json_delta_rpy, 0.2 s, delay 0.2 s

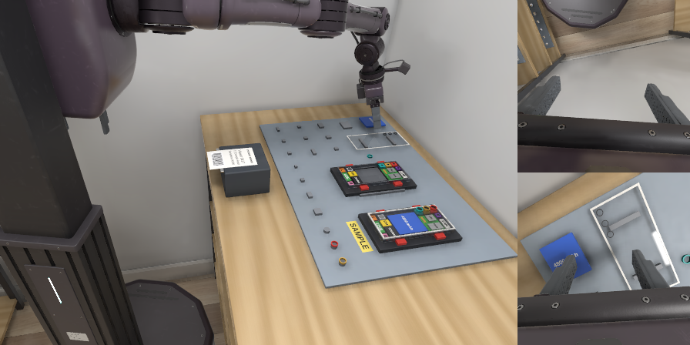R 427 -715 63, -3 -28 -96, -100 9 1, 72. L 281 122 51, 0 0 -100, 0 100 0, 110. Base. Camera -590 -437 588, 80 6 -60, 9 -100 2

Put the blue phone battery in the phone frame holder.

{"right": {"position": {"x": 17.5, "y": -1.4, "z": -6.6}, "rotation": {"roll": -1.6, "pitch": -0.1, "yaw": 6.2}}}
